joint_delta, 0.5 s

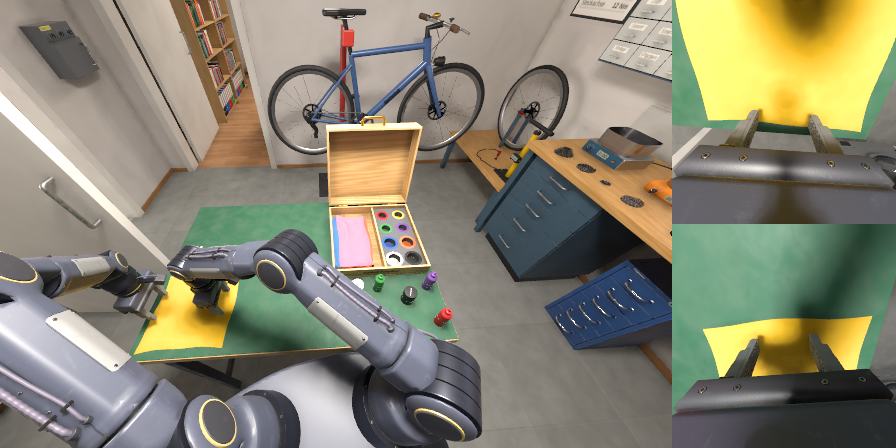R joints -49 85 7 47 -22 65 160, 417 280 897, 0 1 -100, -99 14 0, 68. L joints 28 39 -9 87 -16 43 -123, 445 481 897, 1 1 -100, -99 14 0, 68. Torso joints 585. Base. Head -12 48. Camera 50 -13 1597, 65 -14 -74, -21 -98 0

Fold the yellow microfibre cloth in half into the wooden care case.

R504519494507499474501500 L512527503499501477498500 B500500500
